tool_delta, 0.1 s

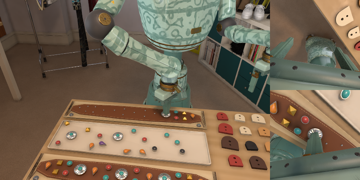R 127 593 699, 1 100 -1, -73 0 -68, 0. L 544 527 792, 0 100 0, -88 0 -48, 110. Base. Camera 628, 0 57 82, 100 1 0

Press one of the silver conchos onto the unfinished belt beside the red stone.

R497502502500499500500 L501501500
